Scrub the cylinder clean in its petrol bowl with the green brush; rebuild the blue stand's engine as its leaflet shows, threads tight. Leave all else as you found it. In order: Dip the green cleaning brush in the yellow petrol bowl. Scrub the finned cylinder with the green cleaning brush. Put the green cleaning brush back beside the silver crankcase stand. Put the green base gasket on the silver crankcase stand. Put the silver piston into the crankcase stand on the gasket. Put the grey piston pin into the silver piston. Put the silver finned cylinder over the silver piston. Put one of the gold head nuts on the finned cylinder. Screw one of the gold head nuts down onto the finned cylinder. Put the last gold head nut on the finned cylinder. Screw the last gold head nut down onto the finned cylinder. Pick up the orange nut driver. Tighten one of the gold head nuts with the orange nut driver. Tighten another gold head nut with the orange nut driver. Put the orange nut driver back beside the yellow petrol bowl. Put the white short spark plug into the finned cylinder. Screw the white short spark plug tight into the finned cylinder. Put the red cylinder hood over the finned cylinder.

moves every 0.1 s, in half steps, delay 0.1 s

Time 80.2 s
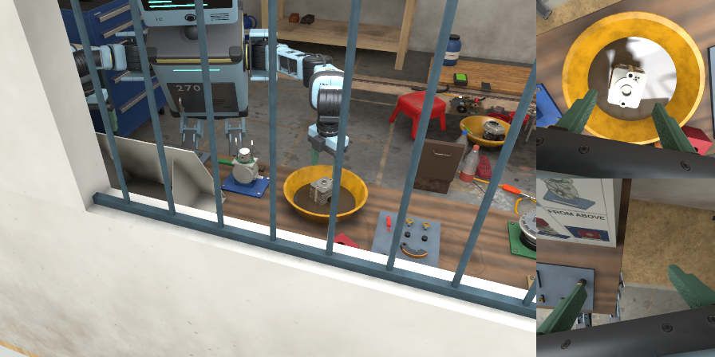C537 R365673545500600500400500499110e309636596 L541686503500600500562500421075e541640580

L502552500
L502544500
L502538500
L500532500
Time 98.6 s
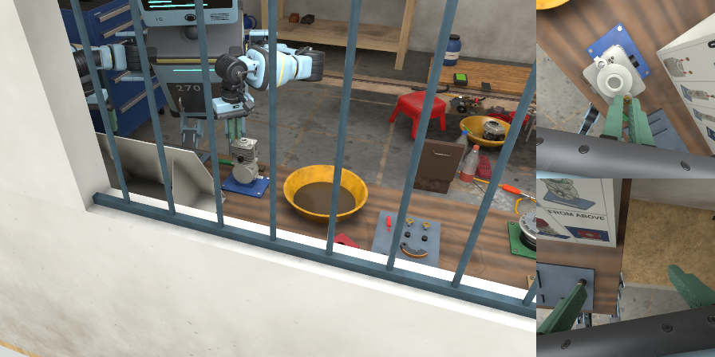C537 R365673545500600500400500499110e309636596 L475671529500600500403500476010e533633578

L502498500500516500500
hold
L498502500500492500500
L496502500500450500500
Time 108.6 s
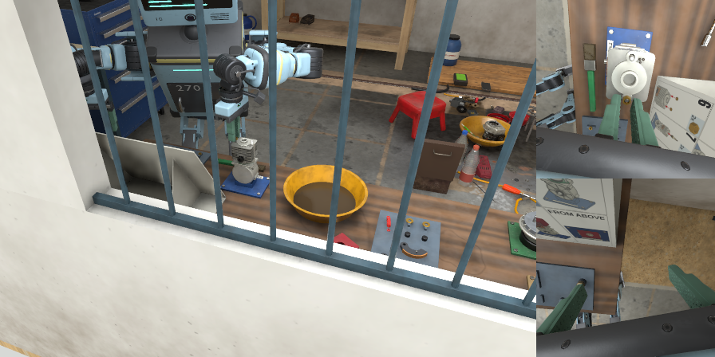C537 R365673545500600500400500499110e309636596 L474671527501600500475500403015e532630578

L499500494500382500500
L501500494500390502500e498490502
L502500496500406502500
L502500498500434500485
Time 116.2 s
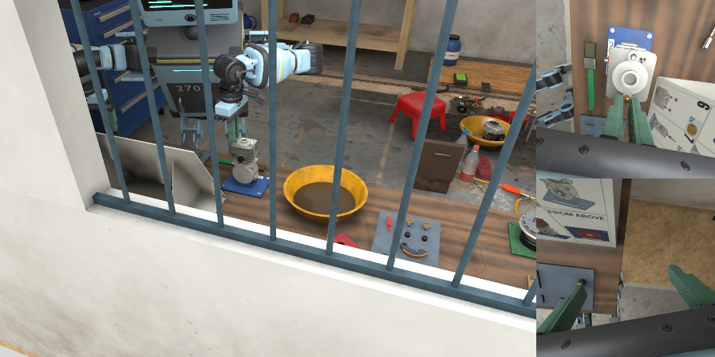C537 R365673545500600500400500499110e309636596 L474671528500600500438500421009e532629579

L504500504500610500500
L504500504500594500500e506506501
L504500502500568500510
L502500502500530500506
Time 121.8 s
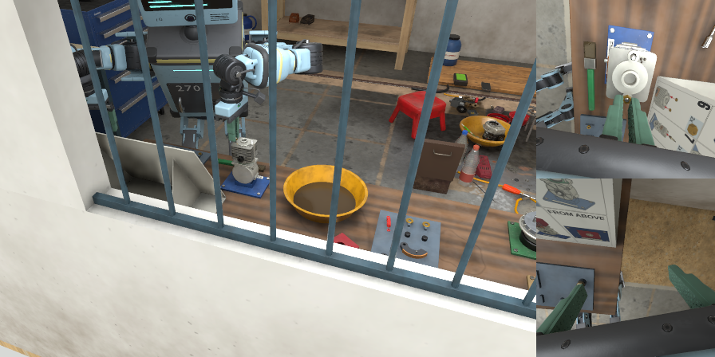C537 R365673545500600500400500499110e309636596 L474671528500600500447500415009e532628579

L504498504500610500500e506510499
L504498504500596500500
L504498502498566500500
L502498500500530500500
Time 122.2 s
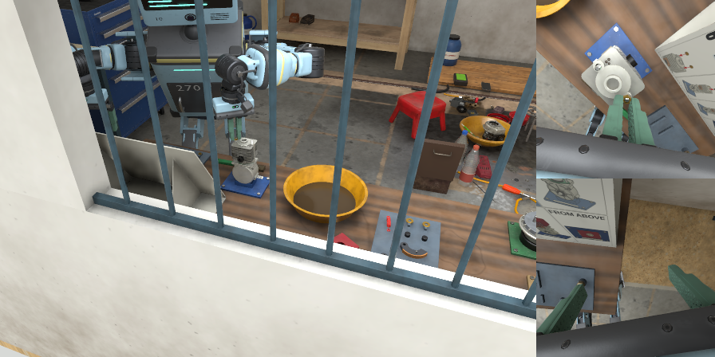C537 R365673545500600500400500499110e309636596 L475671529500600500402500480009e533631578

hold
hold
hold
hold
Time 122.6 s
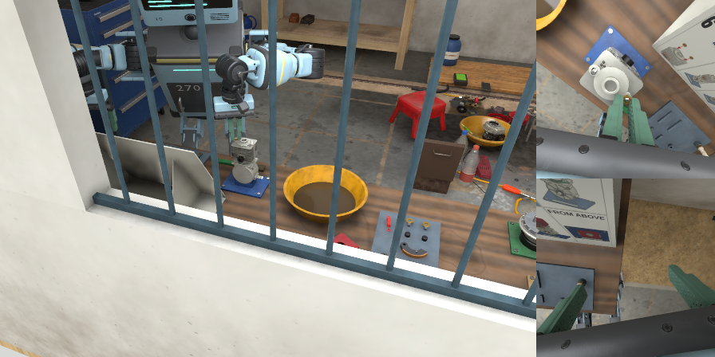C537 R365673545500600500400500499110e309636596 L475671529500600500401500483009e533632578

L500498500498500500510
L500498500498500500506
hold
hold
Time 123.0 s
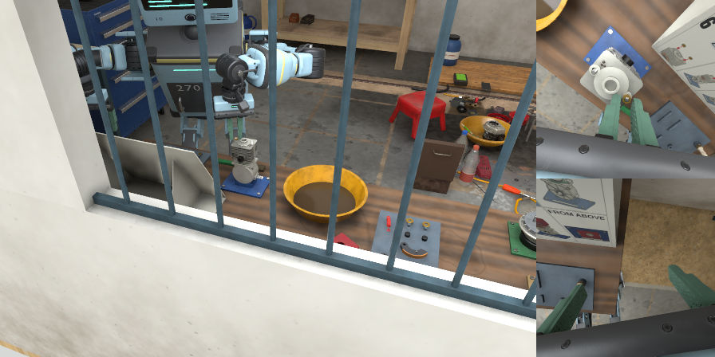C537 R365673545500600500400500499110e309636596 L475671529500600500401500483015e534631578

L498502500500474500500e498490502
L496502498500426500500
L496500498500394500500
L496500496500384500500e492484501
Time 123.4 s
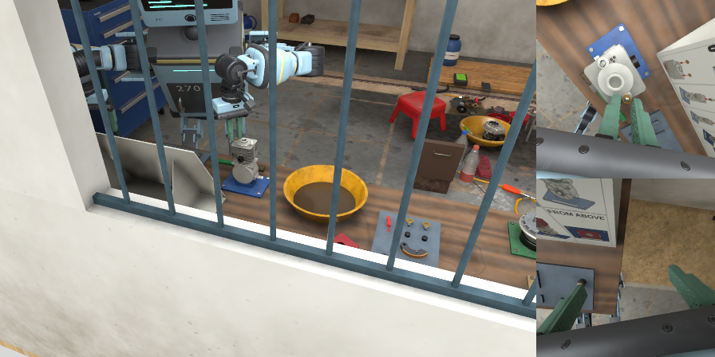C537 R365673545500600500400500499110e309636596 L475671528500600499414500449015e533630579

L495500495500382500500
L497498494500384502500
L497500494500382502500e494488501
L499500494502382500500
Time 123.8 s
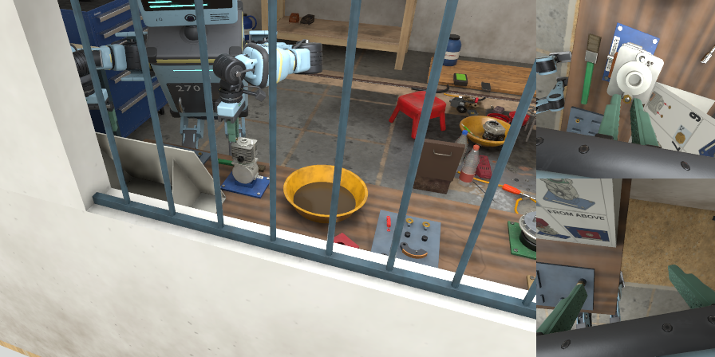C537 R365673545500600500400500499110e309636596 L474671527500600500497500400015e531627579

L501500494500390500500e494486503
L504502496500404500500
L502498498500432500485
L500500498500470500500
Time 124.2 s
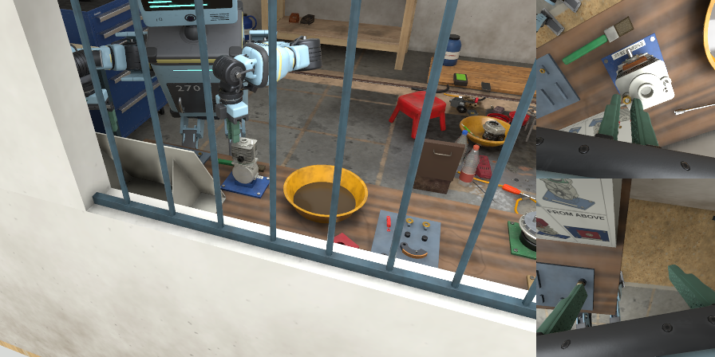C537 R365673545500600500400500499110e309636596 L475671526501600500562500421014e530625579

hold
hold
L498500502500526500500
L496500504500574500500e502504500
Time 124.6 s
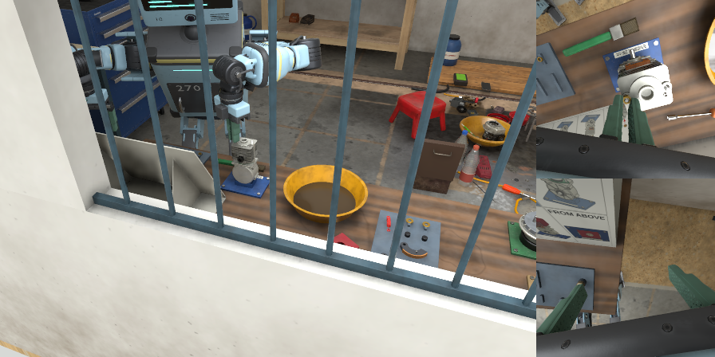C537 R365673545500600500400500499110e309636596 L475671526501600500558499419009e530625579

L497500506500606500500
L499500506500616500500e506510499
L501500506500618500500
L501500506500620500500
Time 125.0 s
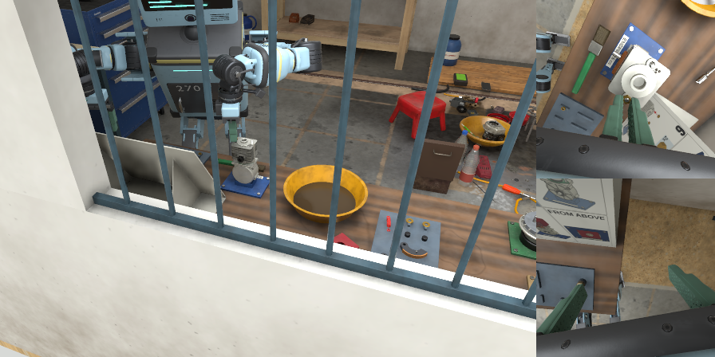C537 R365673545500600500400500499110e309636596 L474671527501600500490500401009e531627579

L503500506500618500500e506508499
L505500505500616500500
L504500504500610500500
L504500504500596500500
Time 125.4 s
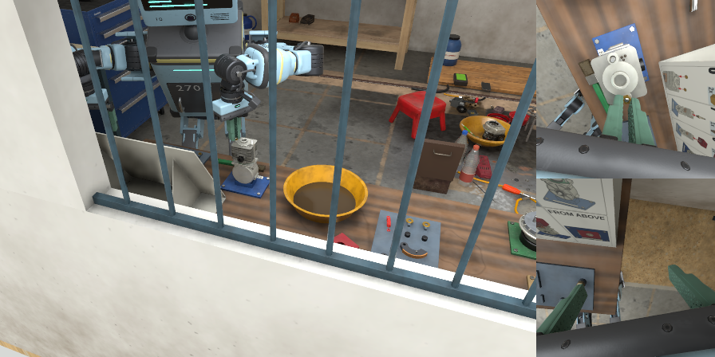C537 R365673545500600500400500499110e309636596 L475671528500600500411500454009e533630578

L504500502500566500510e504502502
L502500502500530500506
L500500502500508500500
hold
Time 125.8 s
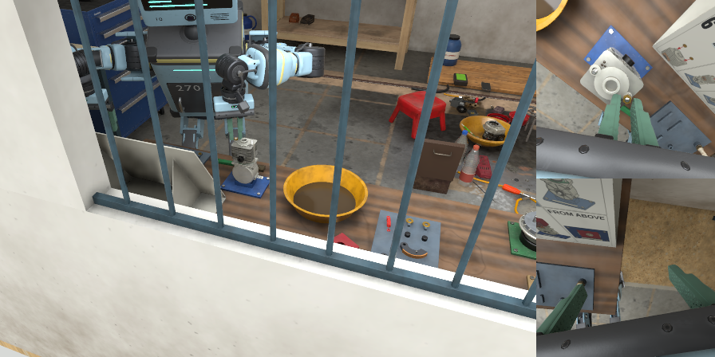C537 R365673545500600500400500499110e309636596 L475671529500600500401500483015e534631578

L498500498500472500500
L496500498500424500500
L496498496500394500500e494490501
L496498496500384500500
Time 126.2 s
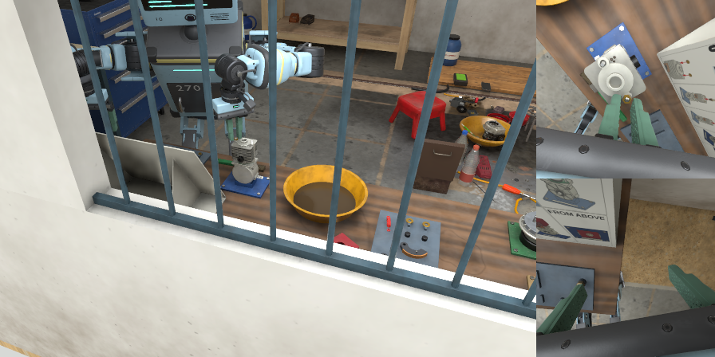C537 R365673545500600500400500499110e309636596 L475671528500600500421500439015e533630578

L495500495500384500500e492486501
L495502495500384500500
L497500494500382500500e494486503
L501500494500384500500
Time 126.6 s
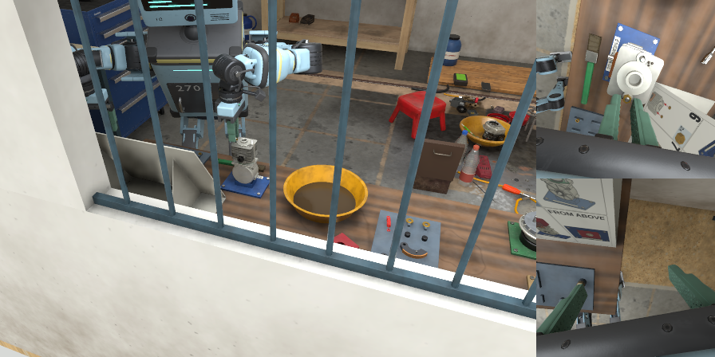C537 R365673545500600500400500499110e309636596 L474671527501600500497500400015e531627578

L501500494500390502500e496486502
L502500496500404502500
L502500496500432500485
L502502498500468500500
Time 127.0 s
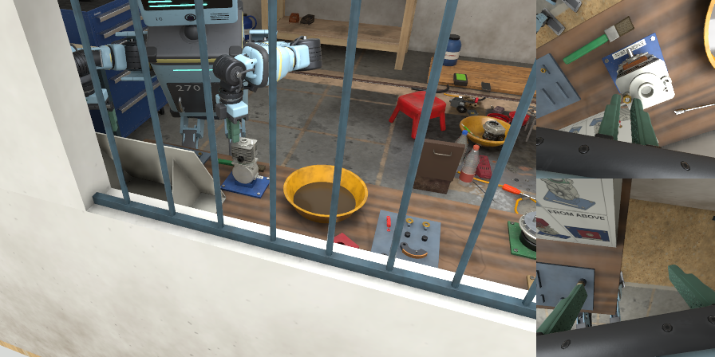C537 R365673545500600500400500499110e309636596 L475671526501600500562500422010e530625579

L500500500500494500500
hold
L498500502500528500500
L498500504500574500500e502504500
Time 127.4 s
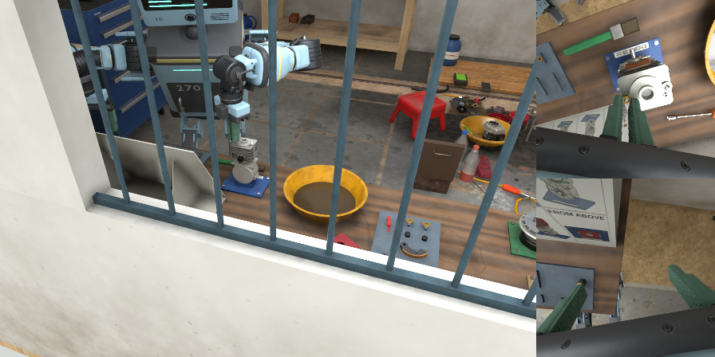C537 R365673545500600500400500499110e309636596 L474671526501600500558500418009e531625579

L499500506500606500500
L499500506500616500500e506510499
L501500508500618500500
L501500508500618500500
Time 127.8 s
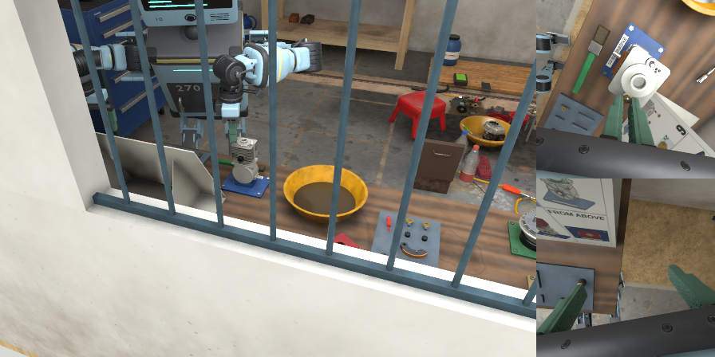C537 R365673545500600500400500499110e309636596 L474671527500600500489500401009e531627579

L503500506500616500500e506512499
L505500505500616500500
L504500504500608498500e506508501
L504500504500594500500
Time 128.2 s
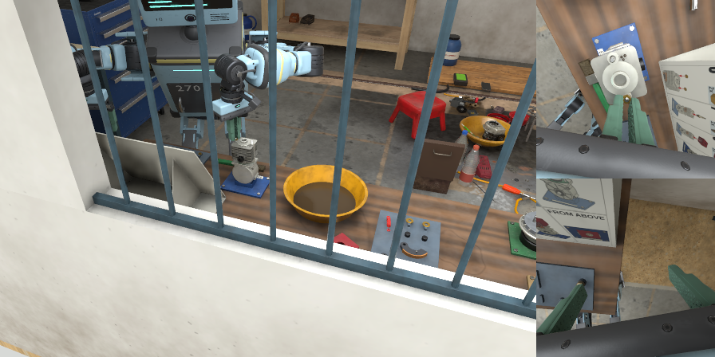C537 R365673545500600500400500499110e309636596 L475671528500600500416500445009e533630578

L504500502500568500510
L502500502500532500506
hold
L500500500
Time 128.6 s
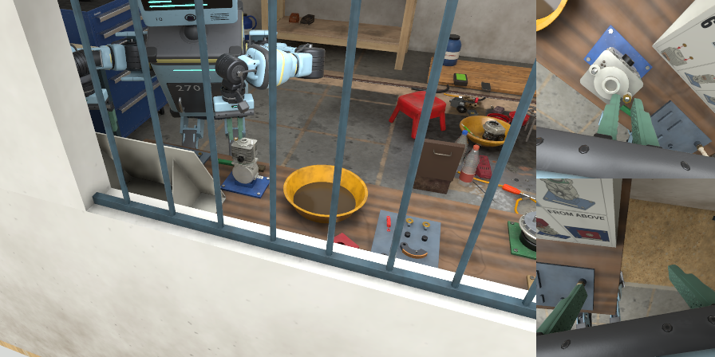C537 R365673545500600500400500499110e309636596 L475671529500600500401500483015e533631578

L498500498500472500500
L496500498500426500500e496486502
L494500497500394500500
L496498496500384500500
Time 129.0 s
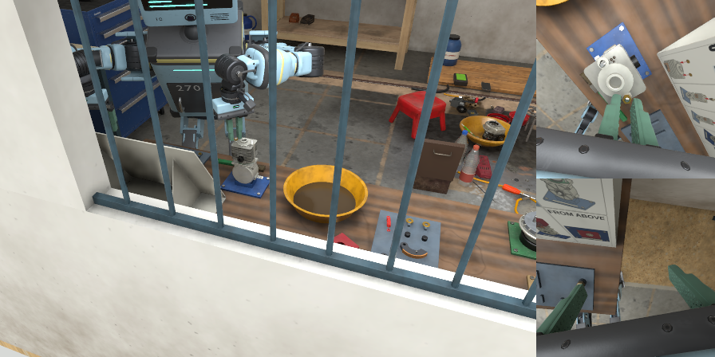C537 R365673545500600500400500499110e309636596 L475671528500600500414500449015e533630578

L495500495500382500500e492486501
L497500494500382500500
L499500494500384500500e494486503
L499500494500384500500
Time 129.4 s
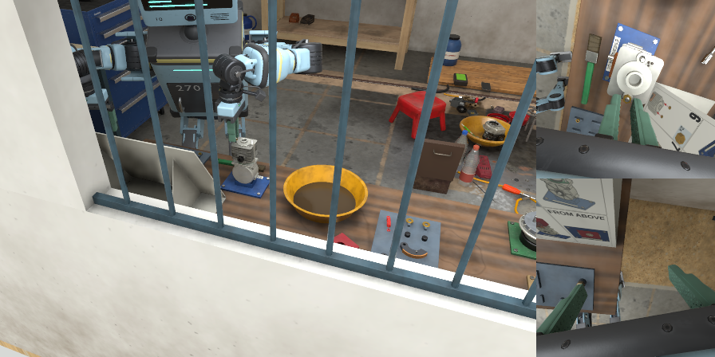C537 R365673545500600500400500499110e309636596 L474671527501600500486500401015e532628578

L499500494500390500500
L502500496500404500500e496488502
L504500496500432500485
L502498498500468500500
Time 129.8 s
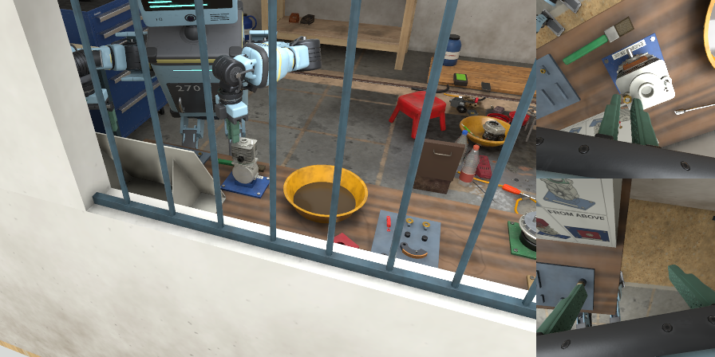C537 R365673545500600500400500499110e309636596 L475671526501600500562499421010e530625579

hold
hold
L498500502500528500500
L498500504500574500500e504506500
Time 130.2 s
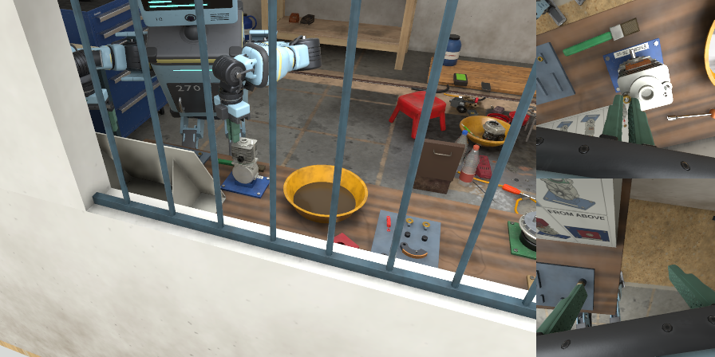C537 R365673545500600500400500499110e309636596 L475671526501600500558500419009e530625579

L499500506500606500500
L499500506500616500500e506510499
L501500506500618500500
L501500506500618500500
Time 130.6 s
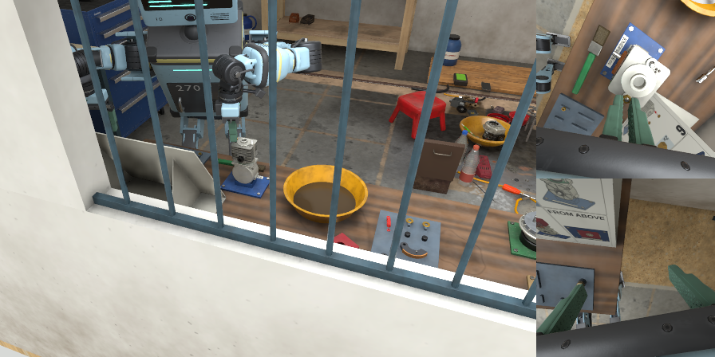C537 R365673545500600500400500499110e309636596 L474671527501600500489500401009e531627579

L503500506500616500500e508510501
L505500505500616500500
L504500504500610500500
L504500504500596500500e506506501
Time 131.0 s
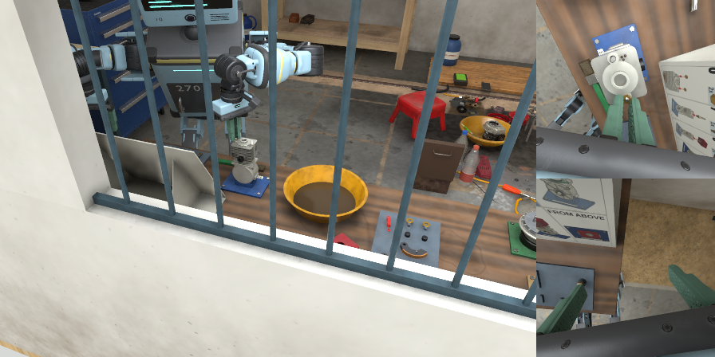C537 R365673545500600500400500499110e309636596 L475671528500600500416500445009e533630578

L504500502500568500500
L502500502500532500500
hold
hold
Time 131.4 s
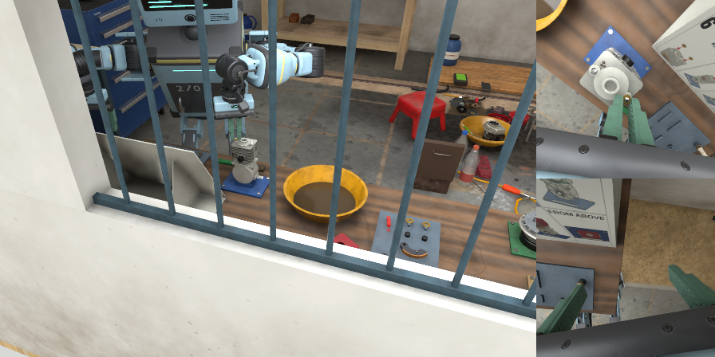C537 R365673545500600500400500499110e309636596 L475671528500600500401500483009e534631578

L500500500500500500510
L500500500500500500506
hold
hold
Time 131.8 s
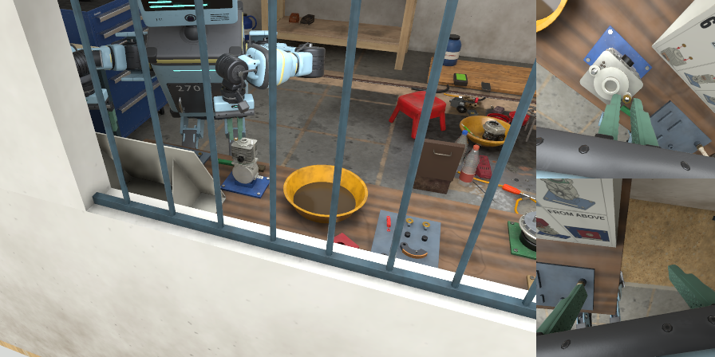C537 R365673545500600500400500499110e309636596 L475671529500600500401500483015e534631579

L500500500502490500500
L498500500500450500500
L494500499500408500500
L494500497500388500500e494484503
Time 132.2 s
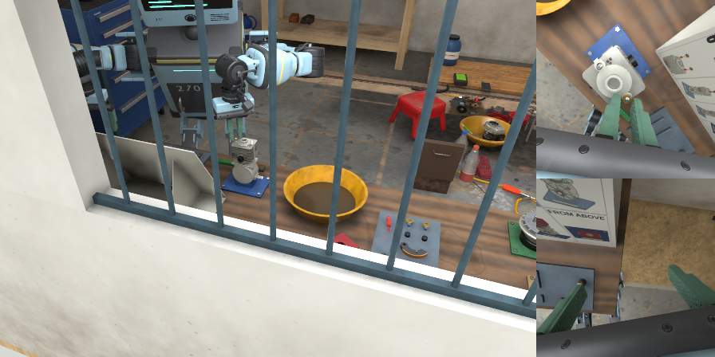C537 R365673545500600500400500499110e309636596 L475671529500600500409500458015e533631578

L495500495500382500500
L497498494500382500500
L497500494500382500500e494486503
L499500494500384500500
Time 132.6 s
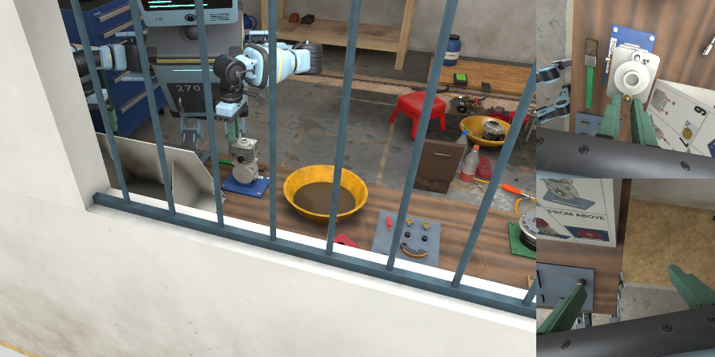C537 R365673545500600500400500499110e309636596 L474671527501600500475500403015e532628578

L499500494500384500500
L502500496500398502500e496488502
L504500496500416502485
L502500498500450500500
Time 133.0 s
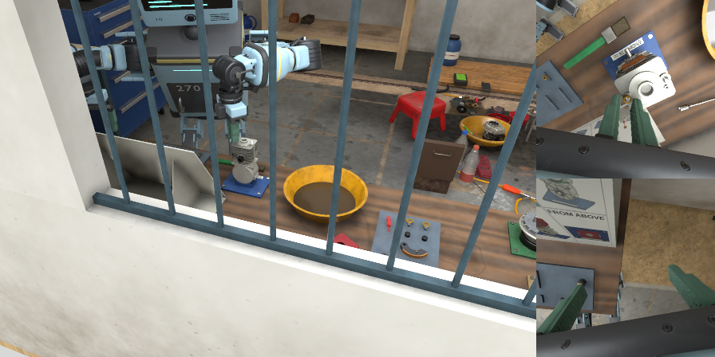C537 R365673545500600500400500499110e309636596 L475671526500600500558500419010e531625579

L500500500
hold
L498500500500508500500
L498500502500550500500
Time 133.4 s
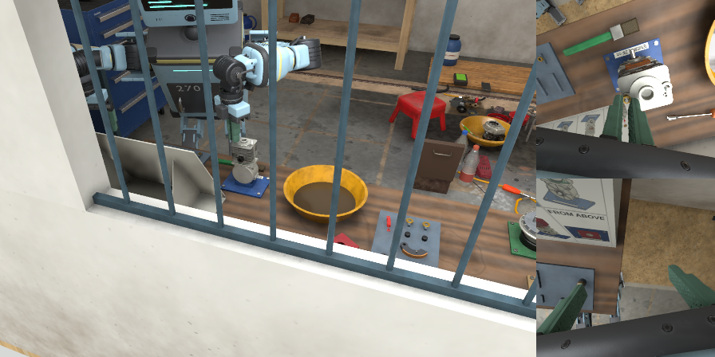C537 R365673545500600500400500499110e309636596 L475671526501600500563500422009e530625579

L496500504500594500500e504508500
L499500506500612500500
L499500506500616500500e506510499
L501500506500618500500
